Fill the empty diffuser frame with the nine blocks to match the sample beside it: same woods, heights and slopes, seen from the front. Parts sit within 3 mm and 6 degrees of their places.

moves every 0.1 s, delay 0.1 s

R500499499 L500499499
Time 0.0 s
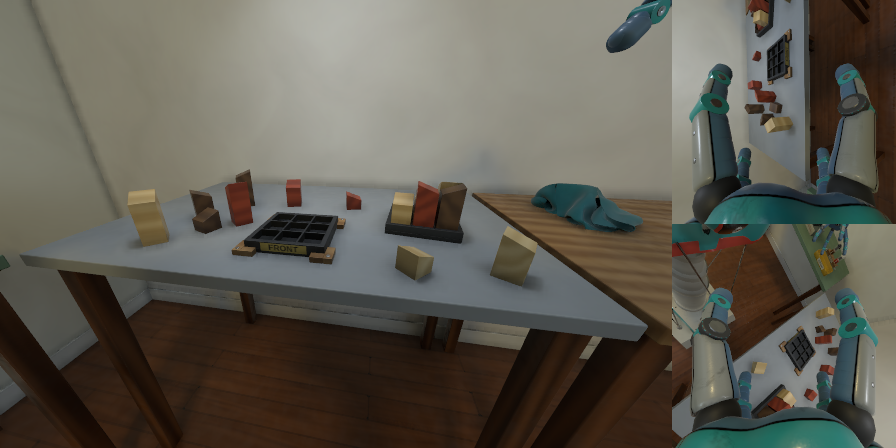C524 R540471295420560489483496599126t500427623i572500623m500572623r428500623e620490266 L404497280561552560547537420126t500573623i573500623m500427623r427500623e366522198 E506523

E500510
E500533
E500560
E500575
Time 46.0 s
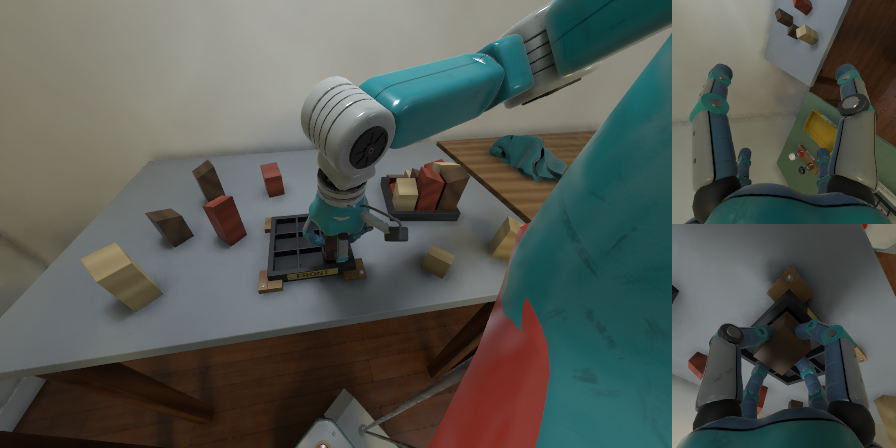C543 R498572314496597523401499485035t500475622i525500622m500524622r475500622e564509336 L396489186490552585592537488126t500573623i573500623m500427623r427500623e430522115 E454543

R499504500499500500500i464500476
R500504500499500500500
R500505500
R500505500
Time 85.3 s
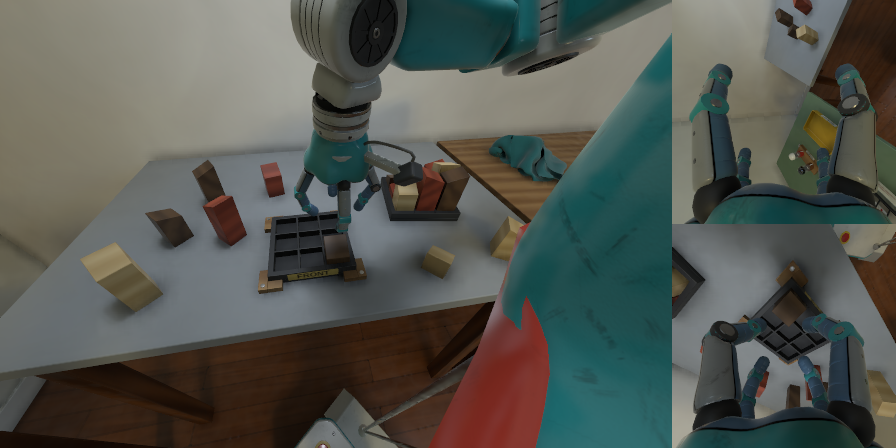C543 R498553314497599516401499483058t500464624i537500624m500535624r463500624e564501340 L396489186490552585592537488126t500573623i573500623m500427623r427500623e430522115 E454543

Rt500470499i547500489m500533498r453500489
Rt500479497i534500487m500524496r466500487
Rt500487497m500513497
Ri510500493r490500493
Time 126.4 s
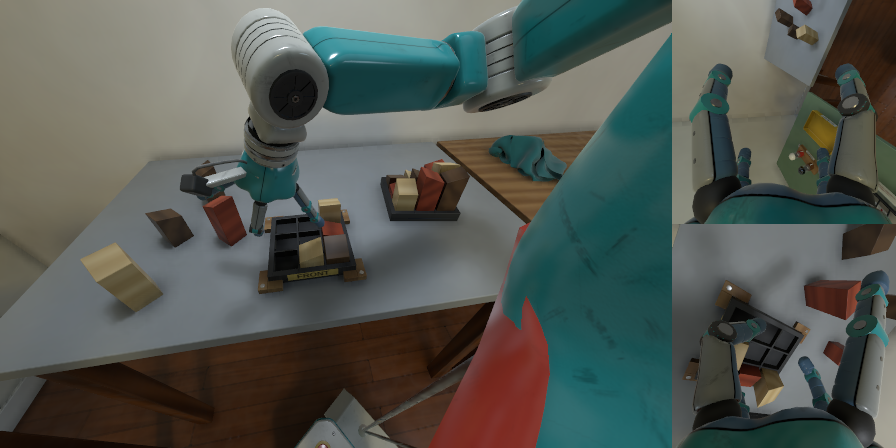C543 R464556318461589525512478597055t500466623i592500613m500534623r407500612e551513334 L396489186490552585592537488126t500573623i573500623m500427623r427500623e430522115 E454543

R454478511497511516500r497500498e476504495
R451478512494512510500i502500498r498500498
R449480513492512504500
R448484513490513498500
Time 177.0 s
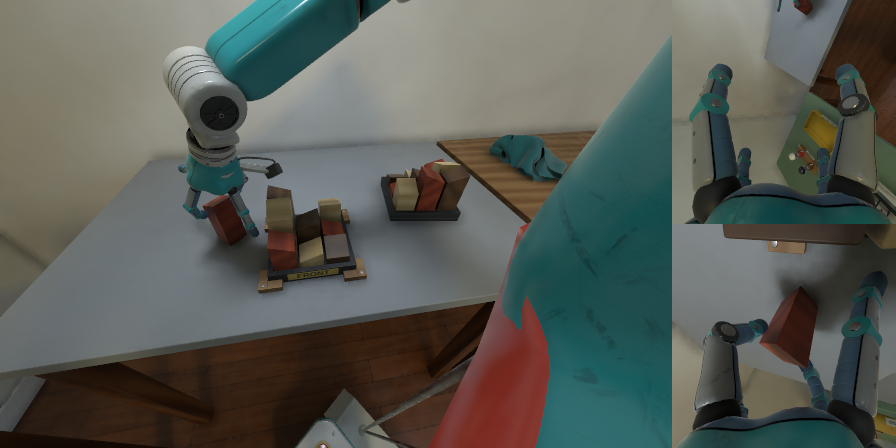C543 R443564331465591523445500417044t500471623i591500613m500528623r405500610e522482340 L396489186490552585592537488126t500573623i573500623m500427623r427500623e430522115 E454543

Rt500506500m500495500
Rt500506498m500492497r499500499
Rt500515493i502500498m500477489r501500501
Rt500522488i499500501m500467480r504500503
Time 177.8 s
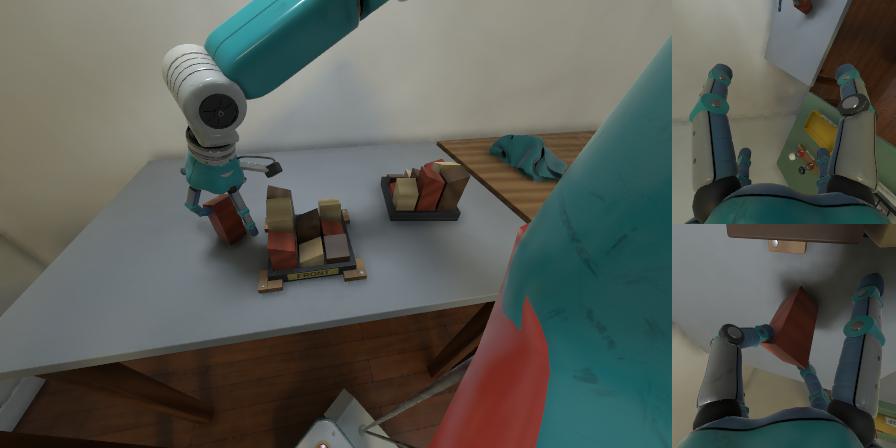C543 R443562331466591523445500417036t500475622i588500616m500525622r412500615e522481340 L396489186490552585592537488126t500573623i573500623m500427623r427500623e430522115 E454543

R501467500m500469483r506500504
R502458500500499501500r503500502e506472506
R503449500501498501500m500468482r503500502
R507446501502496501500
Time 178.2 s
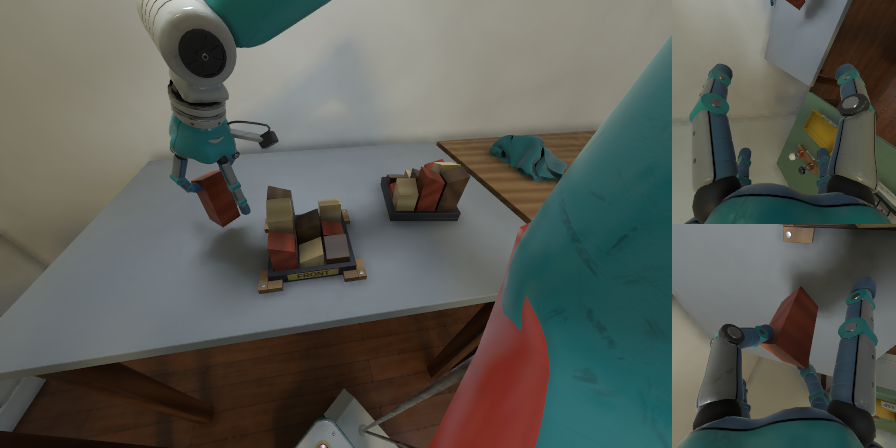C543 R443546331464590523446500416036t500476622i585500618m500525622r417500618e525470343 L396489186490552585592537488126t500573623i573500623m500427623r427500623e430522115 E454543

R511446501502494502500
R519451502504491504500
R529459503507487504500
R537472504509483503500r499500499
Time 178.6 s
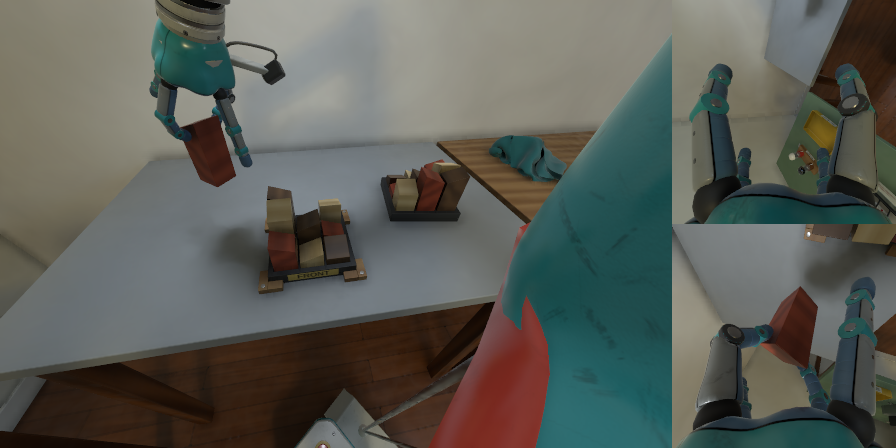C543 R449527332458588523455502411036t500476622i585500618m500525622r418500620e533460345 L396489186490552585592537488126t500573623i573500623m500427623r427500623e430522115 E454543

R542488505511481500500
R544502505509480496500
R544511506504479493500m500469482r502500501
R540515506498480492500e536491496
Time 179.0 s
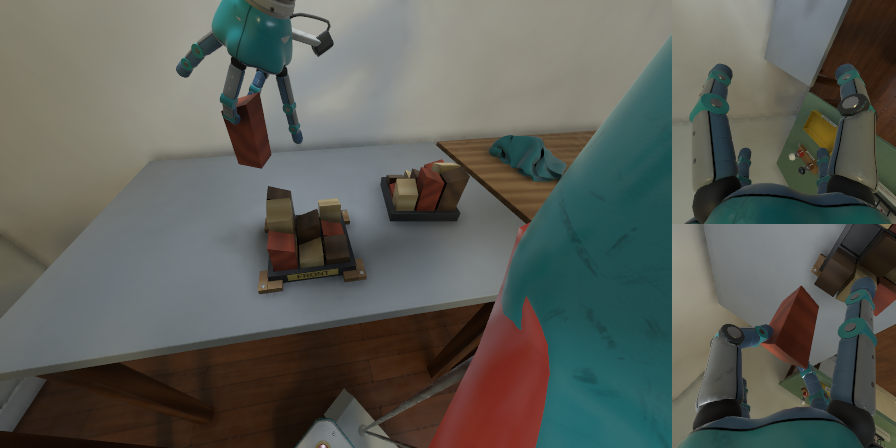C543 R467524334453586522483516403036t500476622i585500618m500525622r418500619e553454347 L396489186490552585592537488126t500573623i573500623m500427623r427500623e430522115 E454543

R534516505493481493500
R526513504491484495500r503500501
R519511503491488497500
R513507503493491499500
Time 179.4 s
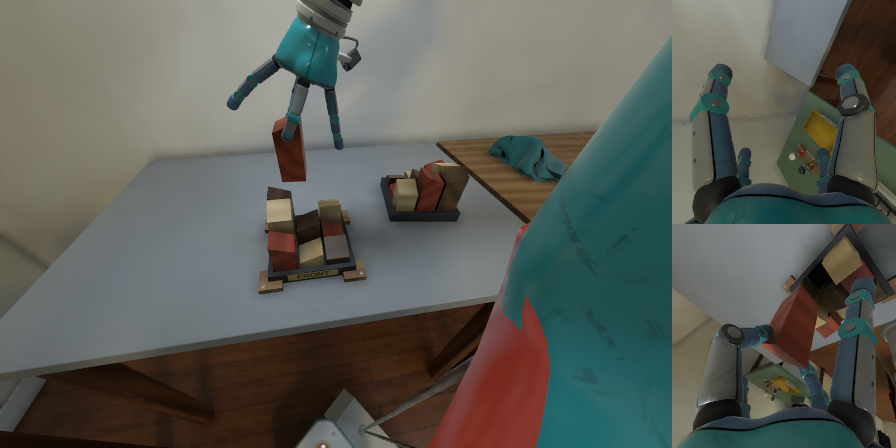C543 R481531336458591502509506401036t500476622i585500618m500525622r421500620e566451346 L396489186490552585592537488126t500573623i573500623m500427623r427500623e430522115 E454543

R508504502496494500500m500468482r503500501
R504501501498497500500
hold
hold
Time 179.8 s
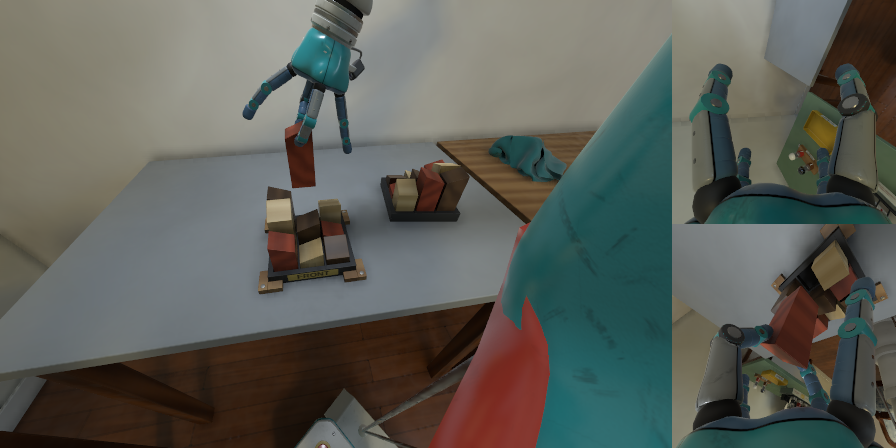C543 R484533336459591494516501401036t500476622i585500618m500525622r424500621e570452345 L396489186490552585592537488126t500573623i573500623m500427623r427500623e430522115 E454543

hold
hold
hold
R500502498
R500506498
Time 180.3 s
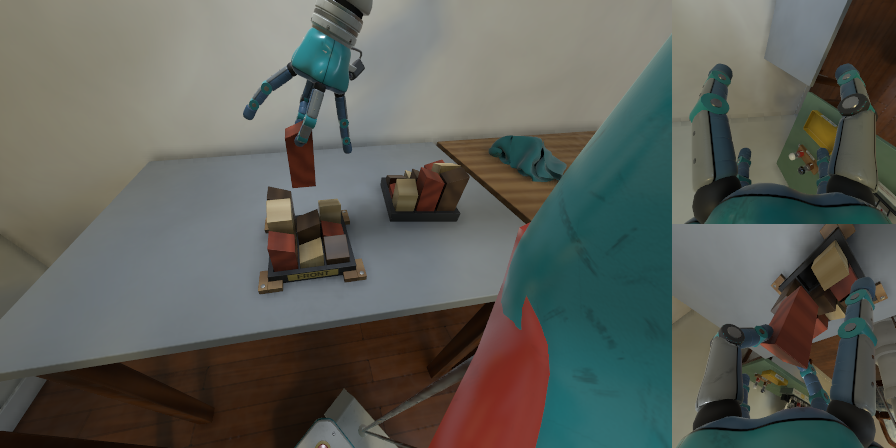C543 R483534336459591494516501401036t500476622i585500618m500524622r424500621e570452345 L396489186490552585592537488126t500573623i573500623m500427623r427500623e430522115 E454543

R500512498
R500516499
R500521499
R501525499
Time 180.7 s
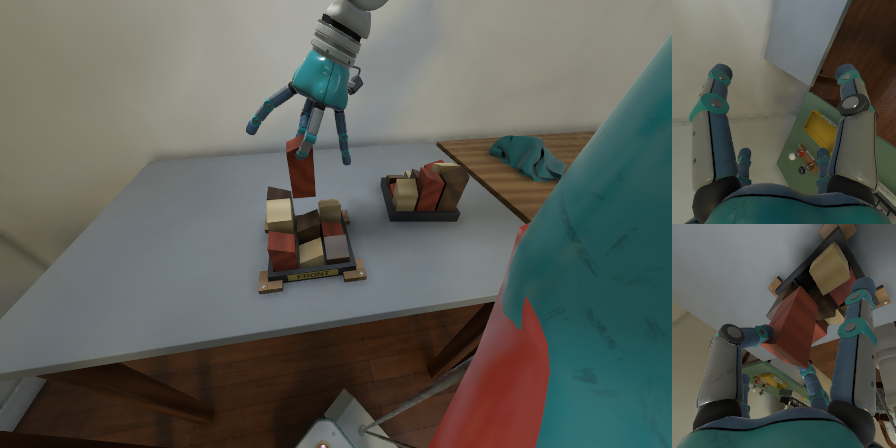C543 R483540336459591494516501401036t500476622i585500618m500524622r424500621e568454346 L396489186490552585592537488126t500573623i573500623m500427623r427500623e430522115 E454543

R501527499
R501526500
R500523500
R500519499
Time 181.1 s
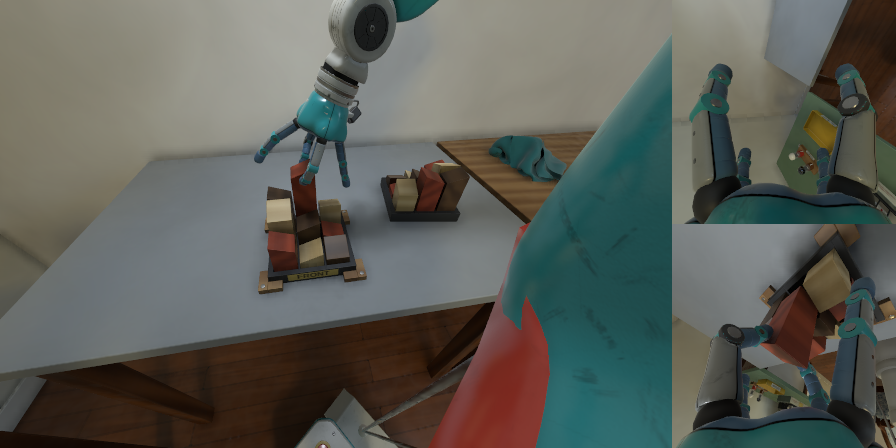C543 R483553336459591494517501401035t500476622i585500618m500524622r424500621e564463347 L396489186490552585592537488126t500573623i573500623m500427623r427500623e430522115 E454543

R501514500
R501510500e495506501
R500506500e495502501
hold
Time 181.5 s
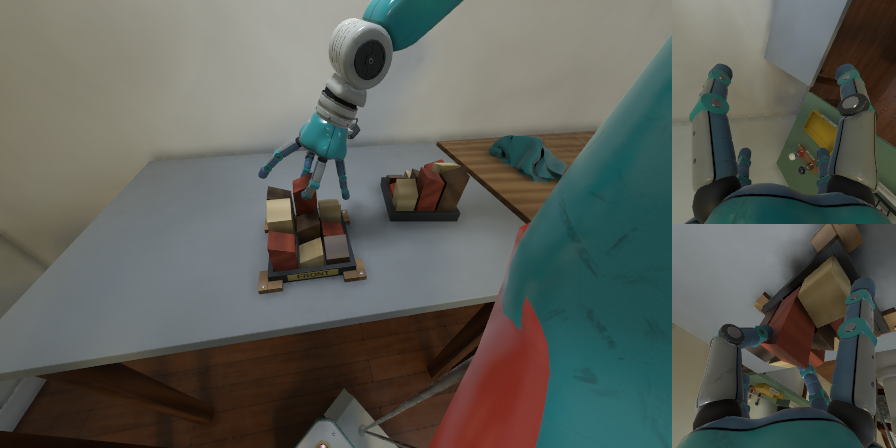C543 R484558336459591494517501401036t500476622i585500618m500524622r424500621e563465348 L396489186490552585592537488126t500573623i573500623m500427623r427500623e430522115 E454543

hold
hold
R501499499
hold
hold
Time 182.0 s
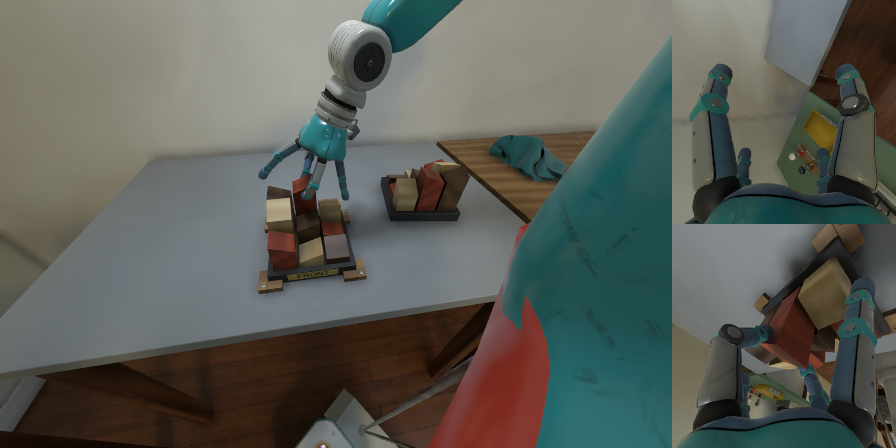C543 R484558336459591494516501401036t500476622i585500618m500524622r424500621e562465348 L396489186490552585592537488126t500573623i573500623m500427623r427500623e430522115 E454543

R500498500
hold
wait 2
R500499500500501500500
R500500499
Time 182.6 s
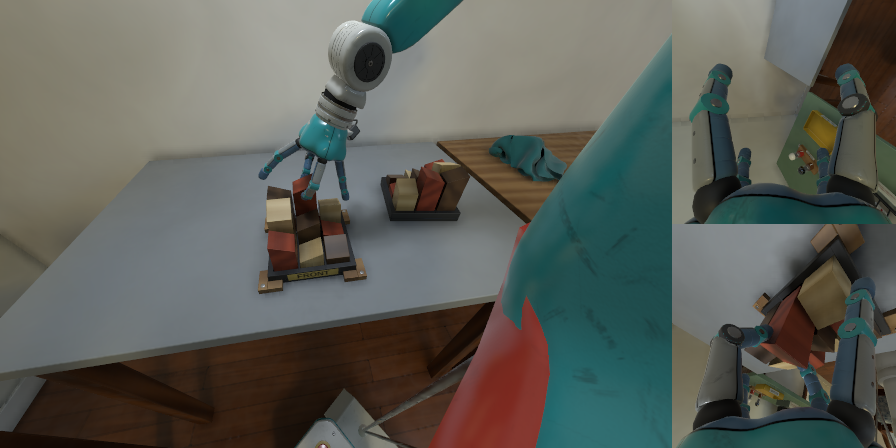C543 R483558336459591494516501401036t500476622i585500618m500524622r424500621e562465348 L396489186490552585592537488126t500573623i573500623m500427623r427500623e430522115 E454543

R500502499
R501503499
R501504500
R500504500
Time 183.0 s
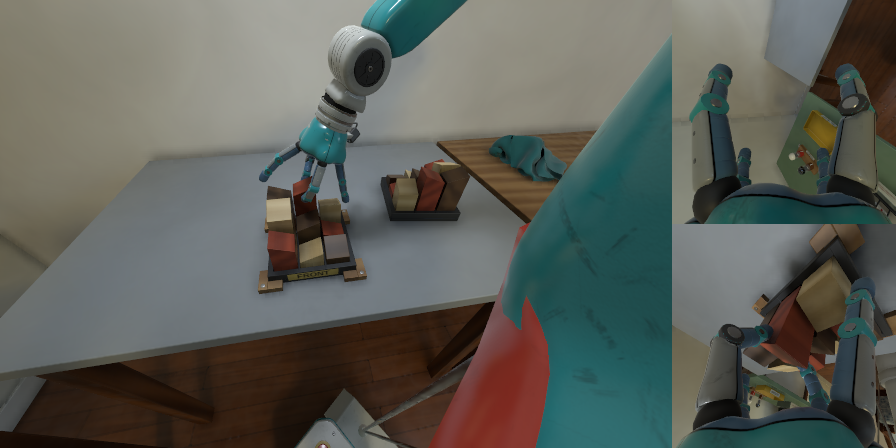C543 R483559336459591494516501401035t500475622i585500618m500524622r424500621e562466348 L396489186490552585592537488126t500573623i573500623m500427623r427500623e430522115 E454543

R500505500
R500504500
R501504500
R501504500
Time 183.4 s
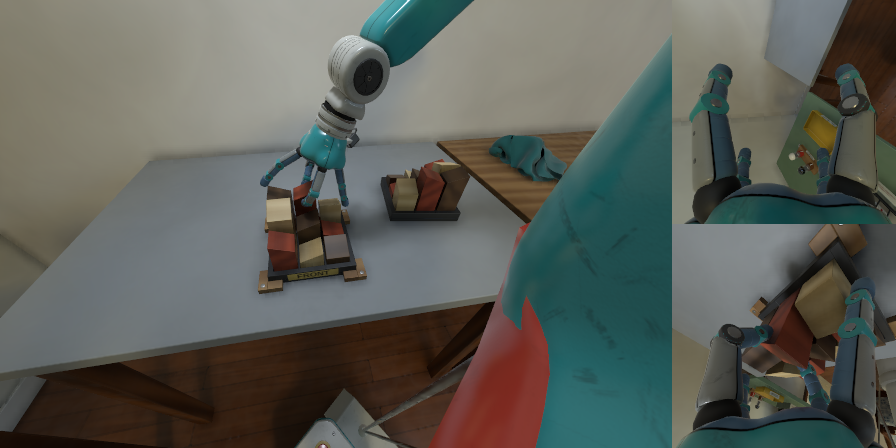C543 R483562336459591494516501401035t500475622i585500618m500524622r424500621e561468348 L396489186490552585592537488126t500573623i573500623m500427623r427500623e430522115 E454543

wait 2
R500500499t500516493m500475488
Rt500505498m500491497
Rt500499500m500501500
Rt500498500m500502500
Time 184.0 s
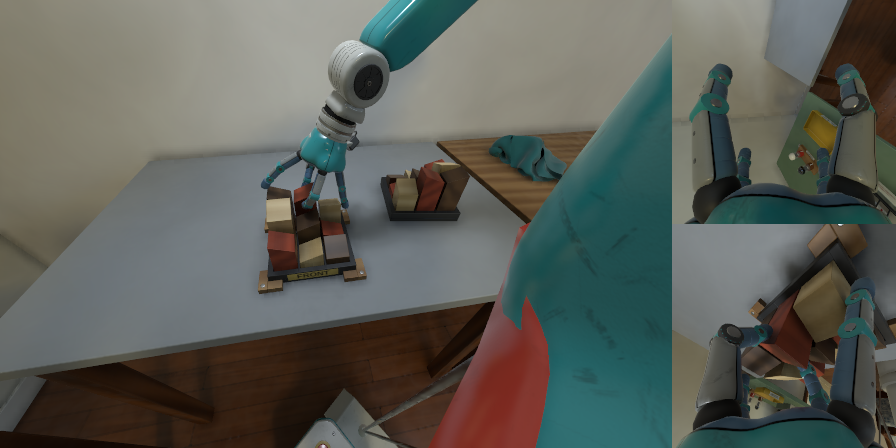C543 R483563336459591494515501401038t500474622i585500618m500525622r424500621e561469348 L396489186490552585592537488126t500573623i573500623m500427623r427500623e430522115 E454543

R500499500t500498500m500503500
R500497500t500497500m500504500
R500492500501500500500t500497500i501500500r499500499
R501487500i505500497m500503500r491500496
R503479501502501499500t500498500i508500494m500502500r486500492
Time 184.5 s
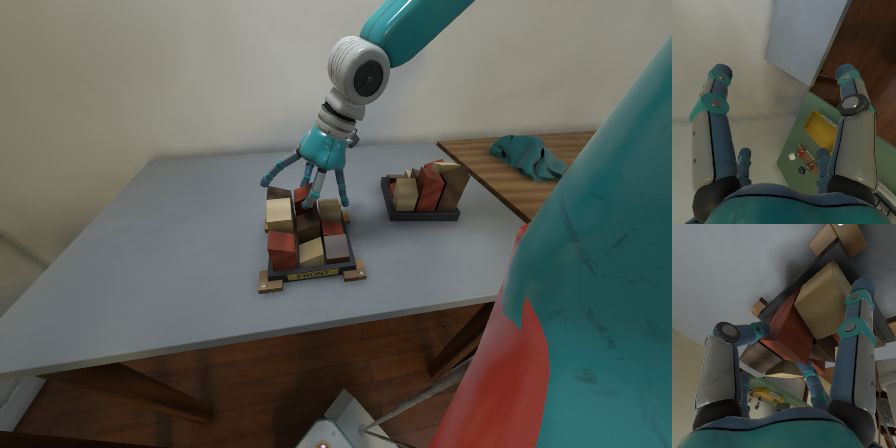C543 R483561336459591495516501401046t500470623i585500618m500530623r424500621e561468348 L396489186490552585592537488126t500573623i573500623m500427623r427500623e430522115 E454543

R505472503504501499500t500495500i506500495m500505500
R509464507507501498500t500489500i505500496m500511500r489500492
R514460510510502497500i505500495
R517457512513503497500i505500496r494500496
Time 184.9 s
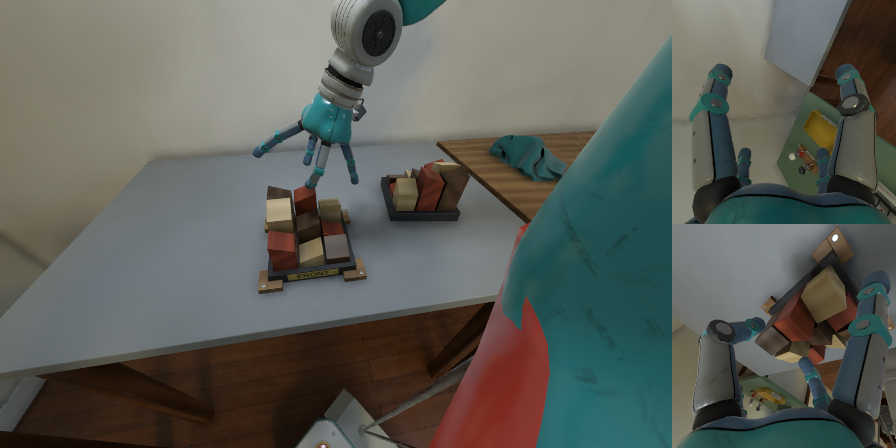C543 R486549338461592503514509401061t500462623i592500612m500537623r409500613e566461347 L396489186490552585592537488126t500573623i573500623m500427623r427500623e430522115 E454543

R518458513514503496500r496500497
R520460514515503496500
R521463515516503496500
R521471516517503496500
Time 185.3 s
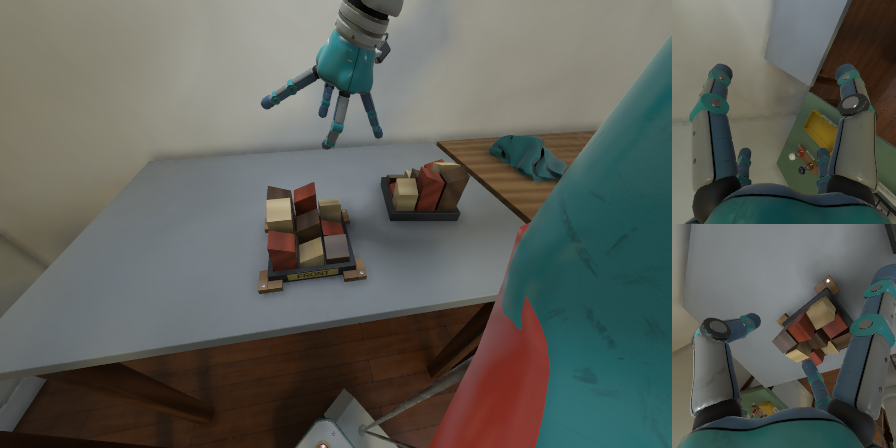C543 R495531345466591524510529405069t500459623i596500609m500541623r404500609e575451343 L396489186490552585592537488126t500573623i573500623m500427623r427500623e430522115 E454543

R520483515517503496500
R514501511512502497500
R507516505505501498500
R503518502
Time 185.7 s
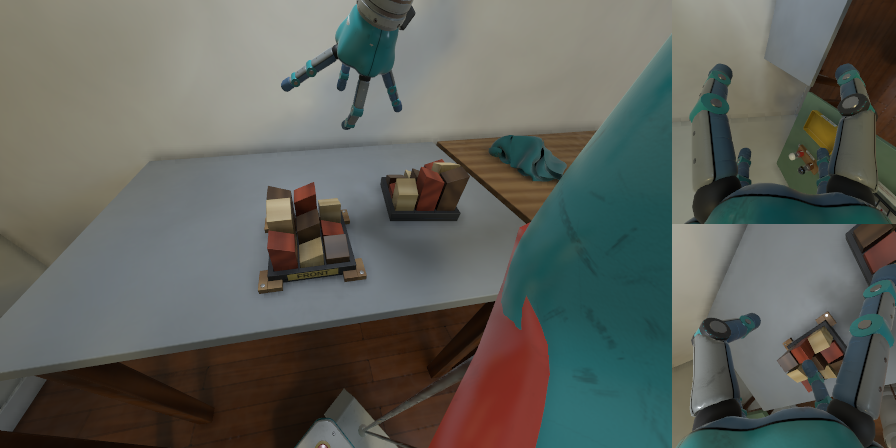C543 R502529351472586543509547412069t500459623i596500609m500541623r404500609e580450342 L396489186490552585592537488126t500573623i573500623m500427623r427500623e430522115 E454543

R501512500e494504503
R501505500e495500501
hold
R500499499
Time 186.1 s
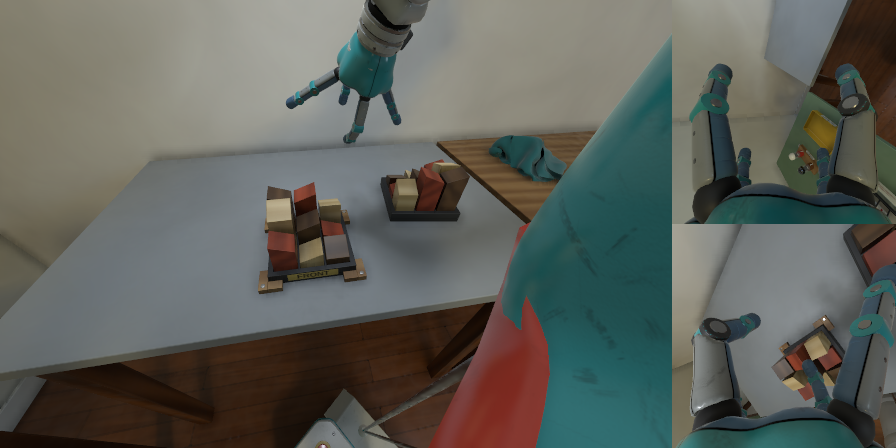C543 R502532351472586544509548412069t500459623i596500609m500541623r404500609e578451342 L396489186490552585592537488126t500573623i573500623m500427623r427500623e430522115 E454543

hold
hold
hold
hold
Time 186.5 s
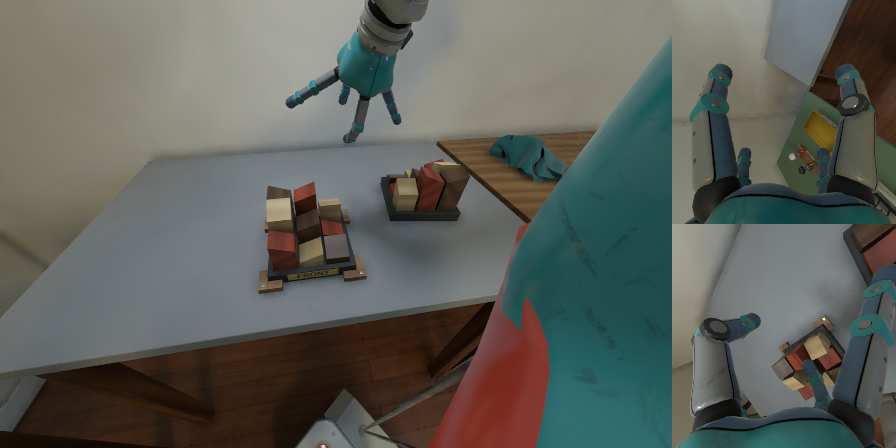C543 R502532351472586543509547412069t500459623i596500609m500541623r404500609e578451342 L396489186490552585592537488126t500573623i573500623m500427623r427500623e430522115 E454543

hold
hold
hold
hold
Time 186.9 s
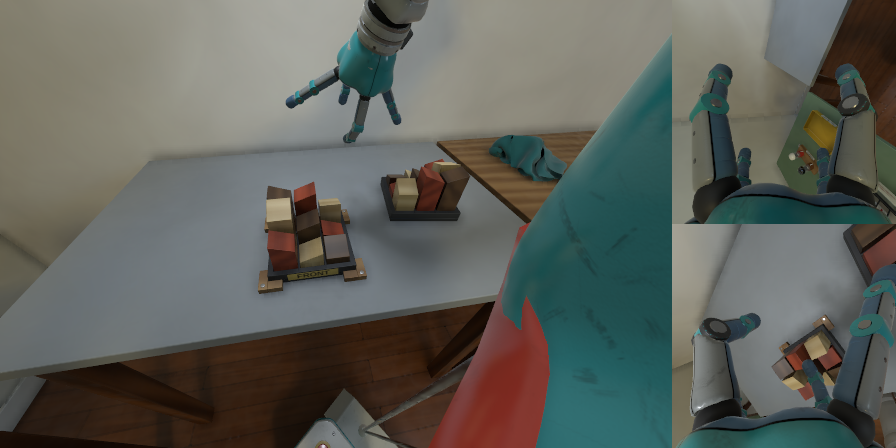C543 R502532351472586543509547412069t500459623i596500609m500541623r404500609e578451342 L396489186490552585592537488126t500573623i573500623m500427623r427500623e430522115 E454543

done
